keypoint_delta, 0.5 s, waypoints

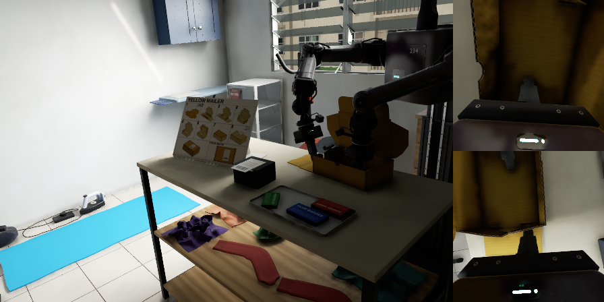R 306 488 1271, 19 94 -29, -83 -1 -56, 0. L 427 521 1145, -4 99 12, 83 -3 56, 0. Base. Camera 1337, -3 32 95, 100 9 0

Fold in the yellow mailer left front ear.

R520502454506498502499499497 L500511498505499503497499498 B500500500
